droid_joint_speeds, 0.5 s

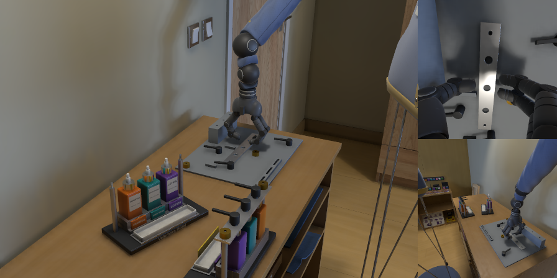R joints 82 78 -123 111 -51 -15 -32, 482 -579 33, 0 0 -100, -87 50 0, 41, tips 0 -33 158, 15 31 160, -15 31 160. Torso joints 874. Base. Camera 705 1090 841, -5 -90 -43, -100 5 1

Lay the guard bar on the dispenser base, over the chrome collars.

[-0.05, -0.03, -0.01, -0.04, 0.06, 0.00, -0.03, 0.73, 0.000, 0.000, 0.000, 0.000, 0.000, 0.000, 0.000, 0.000, 0.000, 0.000, 0.000, 0.000, 0.000]
